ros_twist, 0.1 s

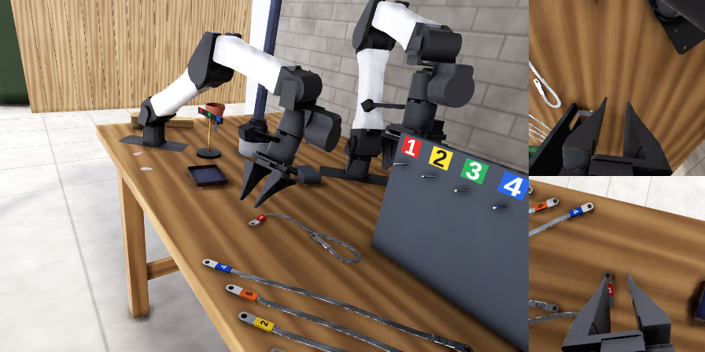R 387 75 50, 36 -26 -90, -37 -92 11, 32. L 225 348 109, 10 2 -99, -58 82 -4, 32. Camera 966 189 367, -90 -14 -41, -20 98 9

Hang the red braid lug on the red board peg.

right_twist: {linear: {x: -0.006, y: -0.010, z: -0.066}, angular: {x: -0.06, y: 0.03, z: 0.02}}
right_gripper: {position: 0.032}
left_twist: {linear: {x: 0.000, y: 0.000, z: 0.000}, angular: {x: 0.00, y: 0.00, z: 0.00}}
left_gripper: {position: 0.032}
